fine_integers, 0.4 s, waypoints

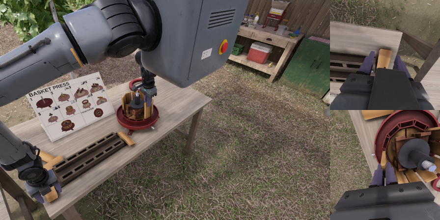R 280 -86 978, 0 1 -100, 100 -1 0, 11. L 227 527 821, 0 0 -100, 6 100 0, 59. Base. Camera -317 476 1610, 49 -60 -63, -73 -68 8
27959,-8599,97768,-22226,-22106,-27,1085,22738,52703,82130,936,31365,59,5882,0,0,0

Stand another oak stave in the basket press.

27962,-8609,94495,-22284,-22152,20,15,22748,52769,79361,934,31334,93,5882,3,-34,-1
